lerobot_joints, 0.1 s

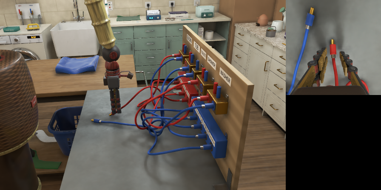R joints -17 43 37 87 0 12 -161, 530 157 46, 1 0 -100, 1 100 0, 34. Torso joints 478. Base. Camera 593 -995 664, 5 90 -44, 100 -8 -4
{"j1.pos": -17.5, "j2.pos": 43.4, "j3.pos": 36.6, "j4.pos": 87.0, "j5.pos": -0.4, "j6.pos": 12.2, "j7.pos": -161.4, "grip.pos": 26, "t1.pos": 477.8, "forward.pos": 0.0, "left.pos": 0.0, "turn_left.pos": 0.0}

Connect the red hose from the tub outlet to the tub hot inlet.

{"j1.pos": -17.6, "j2.pos": 44.3, "j3.pos": 36.8, "j4.pos": 86.3, "j5.pos": -0.6, "j6.pos": 11.5, "j7.pos": -161.1, "grip.pos": 26, "t1.pos": 477.9, "forward.pos": 0.0, "left.pos": 0.0, "turn_left.pos": 0.0}
